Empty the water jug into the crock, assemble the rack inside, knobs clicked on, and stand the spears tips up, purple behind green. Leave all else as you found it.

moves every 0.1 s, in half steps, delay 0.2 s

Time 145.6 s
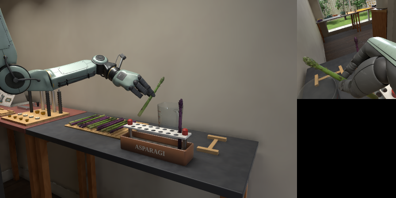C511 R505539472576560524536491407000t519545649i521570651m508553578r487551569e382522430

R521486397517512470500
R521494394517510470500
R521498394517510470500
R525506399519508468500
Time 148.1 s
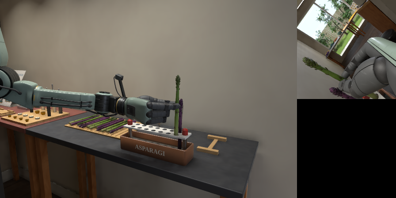C511 R523543424598501522521509403000t519545649i521570651m508553578r487551569e380522422

R499544498
R499554498502500499500
R499554498
R499548498
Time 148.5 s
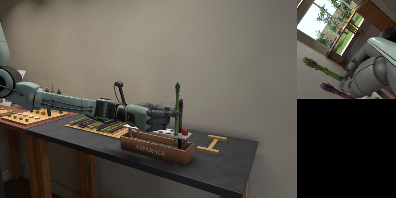C511 R523552424598500522522510403000t519545649i521570651m508553578r487551569e383522423

R499540498500500500500
R500532500
R500524500
R500520500
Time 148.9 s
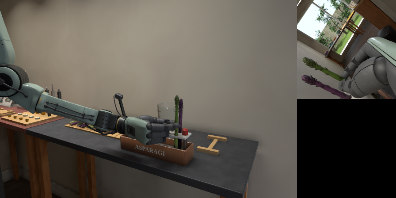C511 R523561424598499522522510403000t519545649i521570651m508553578r487551569e388521424

R500510500
hold
hold
Rt501503499i501496499
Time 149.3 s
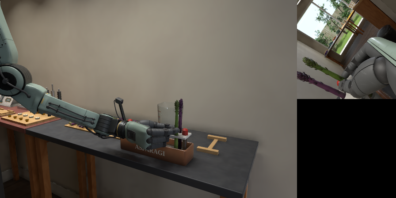C511 R523563424598500522522510403000t519545649i521570651m508553578r487551569e389521425

Rt499500500i500499500
Rt500499500i500501500
hold
Rt501499500i500501500
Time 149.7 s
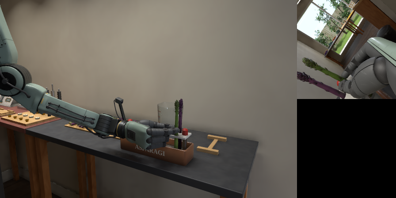C511 R523563424598500522522510403000t518543649i521570651m508553578r487551569e389521425

Ri500502500
Rt500495500i499505500m500500501r500500501
Rt500494500m500501504r500498505
Rm500501505r500498507
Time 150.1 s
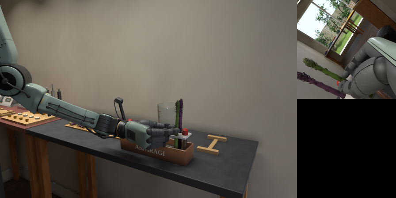C511 R523563424598500522522510403003t519541649i521573651m508553578r487551569e389521425

Rm500499507r500499507
Ri500500499r500500505
Rm499500503r500500503
Rt501500500m499500503r500500502
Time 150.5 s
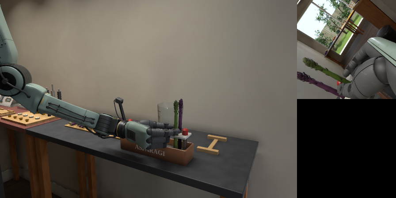C511 R523563424598500522522510403008t519537649i521576651m508553586r487549578e389521425

hold
R492500499
R475500494m500500501
R461500492t500503499i500497500
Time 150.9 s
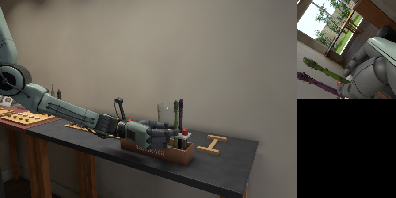C511 R522563424598500522522510403008t519537649i521576650m508553589r487549579e389521424

R454498492498500501500t500504499i500499500
R454490499492500506500t501507499i501495499m500500498r500500498
R463482510484502512500t500501500i500498500m500500501r500499500
R472474523478502517500t499500500i500498500m500500501
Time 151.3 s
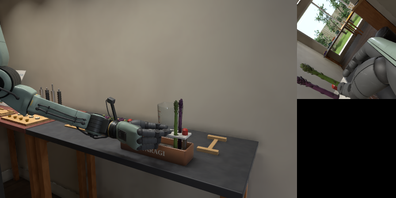C511 R513563423598503522521508403003t520541648i521574650m508553589r487549579e378523422

R478468534476502521500t500503499i501495499m500500498r500500498
R482468543476500521500t500499500i500501500m500500501r500500501
R489472556475498524500t500502500i500498500m500500499r500501500
R494478569475498524500t500497501i499503501m500500502r500500502
